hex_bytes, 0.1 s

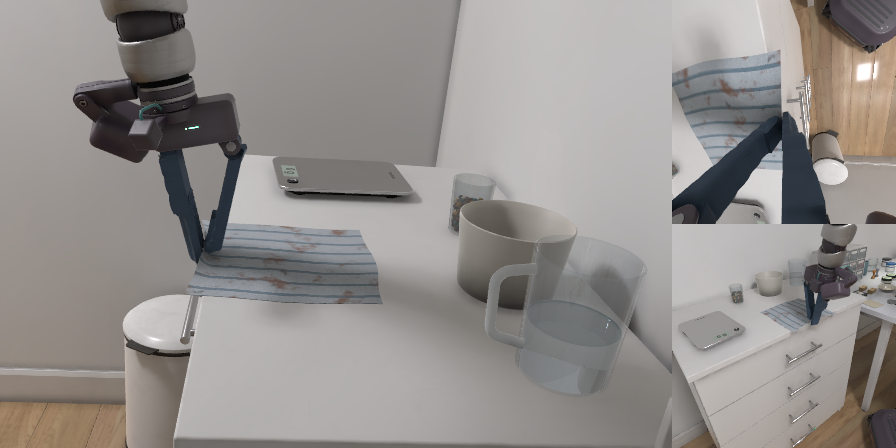R -129 355 779, 23 97 2, -97 24 -8, 1. Camera 1201, 3 36 93, 100 -9 0

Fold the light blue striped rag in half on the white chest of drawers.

8007CB7B77AC8007FFFF9
